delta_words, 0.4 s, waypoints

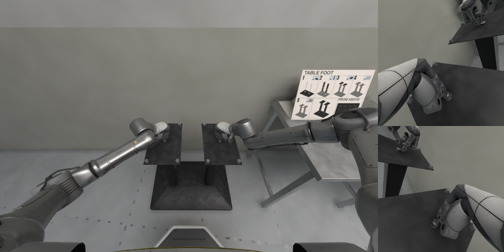R 174 679 512, -5 100 6, -57 -8 82, 0, tips 22 48 87, 19 48 133, 7 47 80, -11 44 71. L -138 679 513, 5 100 7, -58 8 -81, 0, tips 22 -46 87, 20 -46 132, 6 -47 80, -11 -43 72. Base. Head 0 48. Camera 1402, 0 75 67, 100 0 0

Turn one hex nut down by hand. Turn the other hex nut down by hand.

R right 2 up 1 near 2 tipaway 0t500500500i500503501m500500501r500500500 L up 1 near 2 tipaway 0t500499499i499499500m500500501r500501501 B500500500 E499500
